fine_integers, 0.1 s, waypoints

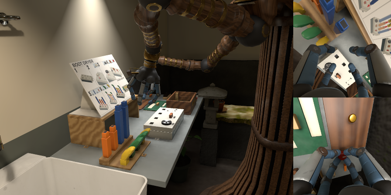R 724 -489 79, 22 -7 -97, 57 -80 19, 20, tips 0 -19 178, 20 0 178, 0 20 178, -19 0 178. L 574 162 218, 25 -2 -97, 96 8 25, 70, tips 0 45 179, 45 0 179, 0 -45 179, -44 0 179. Base. Camera 237 1239 555, 27 -92 -28, -96 -27 -3
72397,-48945,7941,28365,9389,2892,2007,0,-1935,17767,1995,-21,17781,-30,2032,17822,-1950,-29,17752,57386,16184,21836,19908,21515,2340,6985,0,4472,17907,4450,11,17885,-33,-4473,17913,-4446,17,17908,0,0,0

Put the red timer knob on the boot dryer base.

69610,-45030,9674,27811,9054,4046,550,0,1271,15403,-2483,-29,14209,156,-2570,14021,2423,-37,14269,57412,16212,21839,19906,21515,2351,6937,0,4481,17905,4461,11,17879,-32,-4431,17934,-4427,47,17922,-17,70,2
